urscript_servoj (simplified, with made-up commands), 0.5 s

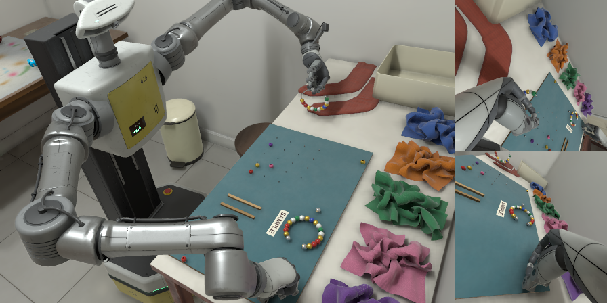R joints 76 69 -74 82 118 -52 -37, 726 -345 12, 1 1 -100, 54 84 2, 1, tips 18 38 122, 19 62 123, 7 47 76, -11 44 68. L joints 83 95 -84 109 143 -41 79, 603 307 139, 1 -98 -17, -58 -14 80, 1, tips 17 -39 134, 17 -63 135, 7 -49 68, -11 -47 60. Torso joints 513. Camera 888 -717 786, -41 64 -65, 89 45 -11
right: servoj([1.3194, 1.2116, -1.2951, 1.4374, 2.0530, -0.9128, -0.6528])
right: rq_move(253)
right: set_thumb([0.018, 0.038, 0.122])
right: set_index([0.019, 0.062, 0.123])
right: set_middle([0.007, 0.047, 0.076])
right: set_ring([-0.011, 0.044, 0.068])
left: servoj([1.4569, 1.6543, -1.4681, 1.9090, 2.4929, -0.7196, 1.3842])
left: rq_move(252)
left: set_thumb([0.017, -0.039, 0.134])
left: set_index([0.017, -0.063, 0.135])
left: set_middle([0.007, -0.049, 0.068])
left: set_ring([-0.011, -0.047, 0.060])
set_torso([0.513])

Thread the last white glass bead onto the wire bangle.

right: servoj([1.3643, 1.2325, -1.2767, 1.4803, 2.0415, -0.9385, -0.5916])
right: rq_move(255)
right: set_thumb([0.018, 0.040, 0.121])
right: set_index([0.019, 0.061, 0.122])
right: set_middle([0.007, 0.047, 0.073])
right: set_ring([-0.011, 0.045, 0.064])
left: rq_move(255)
left: set_thumb([0.025, -0.054, 0.129])
left: set_index([0.020, -0.046, 0.128])
